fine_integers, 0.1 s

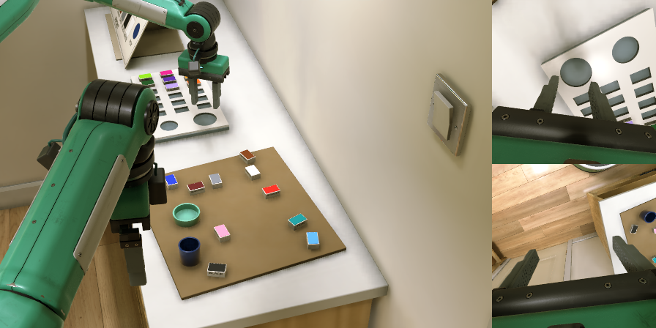R 438 -244 328, 0 0 -100, 0 100 0, 110. L 575 484 72, 0 0 -100, -89 45 0, 45. Camera 505 -909 974, 9 78 -62, 99 -13 -1
43821,-24443,32774,-5,-31390,30,11000,57545,48391,7184,16486,-26741,-34,4503

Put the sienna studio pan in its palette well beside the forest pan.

43808,-24446,32777,-6,-31402,14,11000,60308,42617,7166,12978,-28605,103,4503
